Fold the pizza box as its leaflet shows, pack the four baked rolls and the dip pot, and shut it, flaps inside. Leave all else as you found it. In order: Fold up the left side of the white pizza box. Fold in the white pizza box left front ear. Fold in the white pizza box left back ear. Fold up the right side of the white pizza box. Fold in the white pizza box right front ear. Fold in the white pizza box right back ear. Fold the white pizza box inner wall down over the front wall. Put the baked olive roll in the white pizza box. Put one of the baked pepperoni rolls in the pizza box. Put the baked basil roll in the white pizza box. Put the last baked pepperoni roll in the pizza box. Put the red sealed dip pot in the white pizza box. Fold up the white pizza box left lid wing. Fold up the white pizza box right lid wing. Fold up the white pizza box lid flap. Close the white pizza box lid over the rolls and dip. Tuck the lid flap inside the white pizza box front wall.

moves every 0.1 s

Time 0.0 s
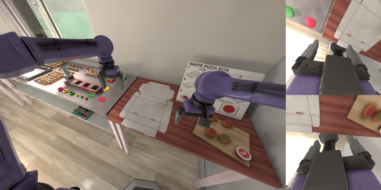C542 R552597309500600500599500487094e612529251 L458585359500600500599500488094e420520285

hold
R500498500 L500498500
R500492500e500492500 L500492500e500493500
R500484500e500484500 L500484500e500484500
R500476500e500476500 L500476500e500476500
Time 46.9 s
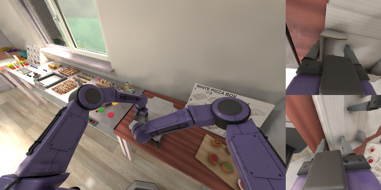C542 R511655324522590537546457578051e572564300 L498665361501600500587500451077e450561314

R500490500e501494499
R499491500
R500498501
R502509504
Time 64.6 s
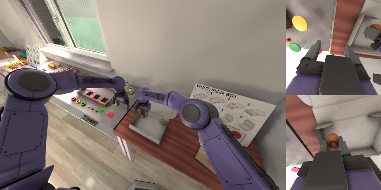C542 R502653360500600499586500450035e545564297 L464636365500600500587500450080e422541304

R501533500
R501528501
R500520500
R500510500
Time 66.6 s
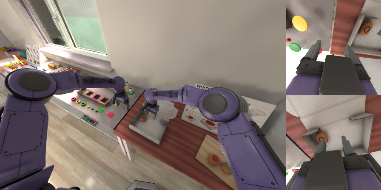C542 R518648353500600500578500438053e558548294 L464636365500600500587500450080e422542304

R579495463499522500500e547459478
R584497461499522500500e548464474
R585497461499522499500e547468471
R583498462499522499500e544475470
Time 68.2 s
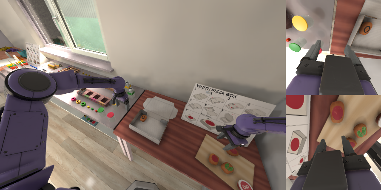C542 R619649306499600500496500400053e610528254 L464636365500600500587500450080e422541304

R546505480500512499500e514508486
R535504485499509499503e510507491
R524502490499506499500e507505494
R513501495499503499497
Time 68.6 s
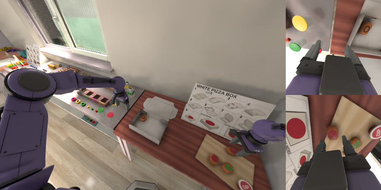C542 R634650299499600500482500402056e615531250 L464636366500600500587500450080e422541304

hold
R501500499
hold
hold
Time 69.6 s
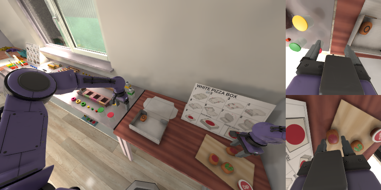C542 R637655299500600500478500402050e616534252 L464636366500600500587500450080e422541304

R500524500500500500497
R500518500
R499509500501500500497
R500503500
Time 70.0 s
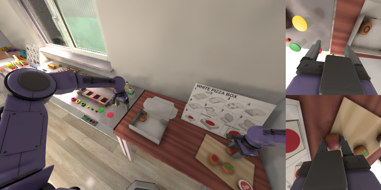C542 R637663299500600500478500402044e618538255 L464636365500600500587500450080e422541304

hold
R500500500500500500497
hold
hold
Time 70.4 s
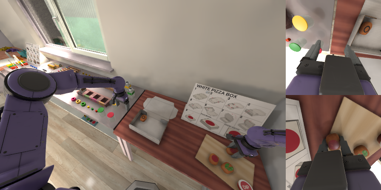C542 R637663299500600500478500402042e618539255 L464636365500600500587500450080e422541304

R500500500500500500497
hold
hold
hold
R500496500500500500497
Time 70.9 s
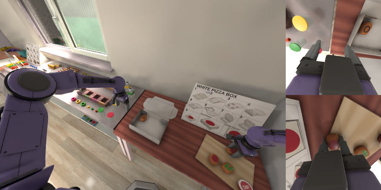C542 R637663299500600500478500402039e618539255 L464636365500600500587500450080e422541304

R500490500500500500496
R500480500e497488490
R500471500e495483486
R499466500e493481484
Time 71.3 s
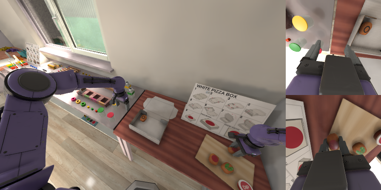C542 R637657299500600501478500402035e617535252 L464636365500600500587500450080e422541304

R500468499e492482485
R499478499e494489490
Re497495496
hold
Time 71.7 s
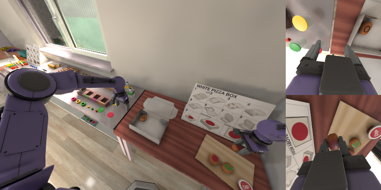C542 R637648299500600501478501402036e614530248 L464636366500600500587500450080e422541304

hold
R488499505500496500500
R473498509500493500500
R456497514500489500500e486491513
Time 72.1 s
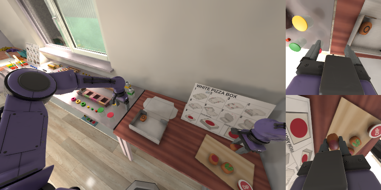C542 R633648300500600500482500402036e612529250 L463636366500600500587500450080e421541304

R445497517500486500500e482490516
R435496520500483500500e477489521
R428496522500482500500e473490525
R423496524500481500500e469491528
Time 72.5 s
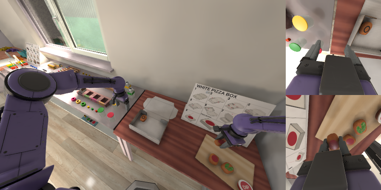C542 R611647307500600500501500400036e605525257 L464636365500600500587500450080e422541304

R419497526500480500500e467494529
R418497526500479500500e465497530
R418497526500479501500
R422498525500481501500
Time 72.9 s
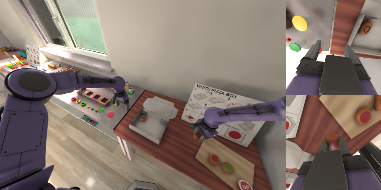C542 R582646316501600500527499404036e592523268 L464636365500600500587500450080e422541304

R425498524500482501500
R426499524501482501500e465508525
R424499525501481501500e466512525
R420500526501481501500e464516525
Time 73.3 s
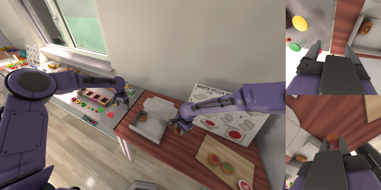C542 R555646325501600500548499412036e578526278 L464636365500600500587500450080e422541304

R417500527500480501500e460520526
R416501528500479501500e458525525
R416501528500479501500e457528523
R420502526501480501500e458532521
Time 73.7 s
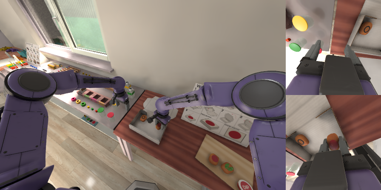C542 R525647335501600499569499428036e563534287 L464636365500600500587500450080e422541304

R426502525501482501500e459533517
R435503522501484501500e463534514
R445504519501486501500e467532510
R459504514501489501500e478529509
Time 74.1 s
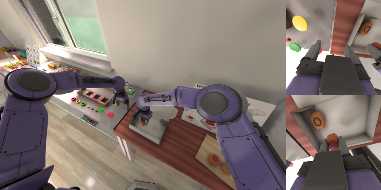C542 R500648342500600499583499444036e549546293 L464636365500600500587500450080e422541304

R473506510501493500500e488525507
R487513507e496523507
R496523504501499500500e500523507
R500530502e502524507
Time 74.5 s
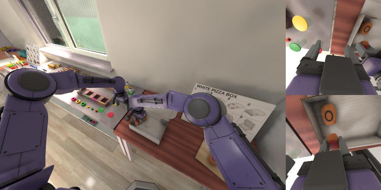C542 R493653345501600500586499449036e546556295 L464636365500600500587500450080e422541304

R501533501e501524506
R500528500
R500520500
hold
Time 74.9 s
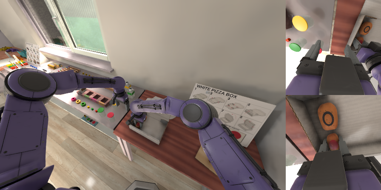C542 R493663345500600500586500449036e545563297 L464636365500600500587500450080e422541304

R501503500500500500518
hold
hold
R500500500
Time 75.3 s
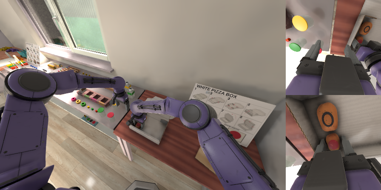C542 R493664345500600500586500449054e545564297 L464636365500600500587500450080e422541304

R500499500
R500494500
R500486500
R500474500
R500465499
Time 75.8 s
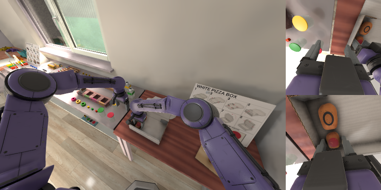C542 R493660345500600500586500449054e546561297 L464636365500600500587500450080e422542304

R502466498
R506474496500501500497
R518484491500503500496e520480497
R531489483499505501500e529474495
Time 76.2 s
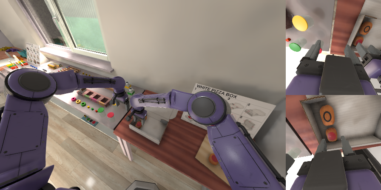C542 R495650344500600500586500448050e549552295 L464636365500600500587500450080e422542304

R549492475499507501500e540467491
R562493468499509501500e546462485
R573495461499511500500e552462480
R578496458498513500500e555465474
